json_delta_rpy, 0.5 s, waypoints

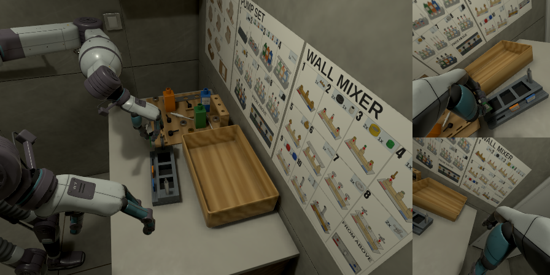R 613 -355 1209, 0 0 -100, 100 0 0, 119, tips 21 -14 152, 30 130 154, 6 130 154. L 651 83 1049, 0 1 -100, -100 -7 0, 0, tips 21 -48 153, 34 -68 154, 8 -67 155. Camera 765 -637 1711, 10 72 -69, 99 -11 2

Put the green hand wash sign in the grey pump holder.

{"right": {"position": {"x": 0.0, "y": 0.9, "z": 0.7}, "rotation": {"roll": 0.0, "pitch": -0.1, "yaw": 0.0}, "thumb": {"thumb_x": -0.1, "thumb_y": 0.2, "thumb_z": 0.1}, "index": {"index_x": 0.0, "index_y": -0.2, "index_z": 0.1}, "middle": {"middle_x": 0.0, "middle_y": -0.1, "middle_z": 0.0}}, "left": {"position": {"x": -3.1, "y": -10.3, "z": -70.3}, "rotation": {"roll": -0.2, "pitch": 0.1, "yaw": -0.1}, "thumb": {"thumb_x": 2.8, "thumb_y": -22.6, "thumb_z": -8.7}, "index": {"index_x": -2.4, "index_y": 9.9, "index_z": -3.9}, "middle": {"middle_x": -0.4, "middle_y": 11.3, "middle_z": -5.8}}}
